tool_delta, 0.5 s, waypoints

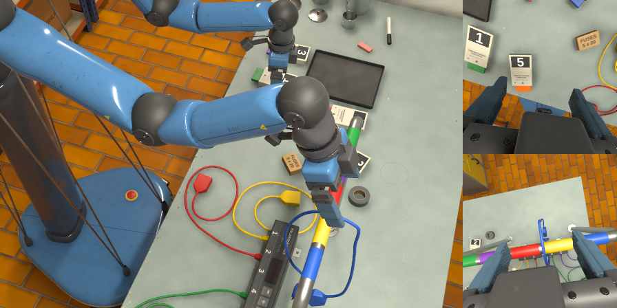R 182 862 530, 37 92 -14, -35 0 -94, 94. L 118 1205 1115, 0 100 0, -17 0 -99, 94. Camera 1427, -1 81 58, 100 1 0

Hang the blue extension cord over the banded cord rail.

R457498437500537500501 L499499500500500498500
